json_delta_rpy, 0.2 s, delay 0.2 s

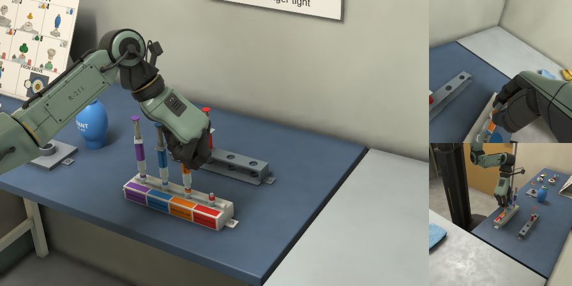R 416 -319 136, 18 13 -97, -24 -95 -17, 9, tips 19 40 148, 31 65 149, 8 70 150, -13 52 68. Base. Camera -733 -680 903, 82 21 -52, 22 -97 -5

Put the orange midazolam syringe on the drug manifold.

{"arm": {"position": {"x": -0.5, "y": 0.2, "z": 0.4}, "rotation": {"roll": 0.1, "pitch": -0.1, "yaw": -13.0}, "grip": 0.00}}
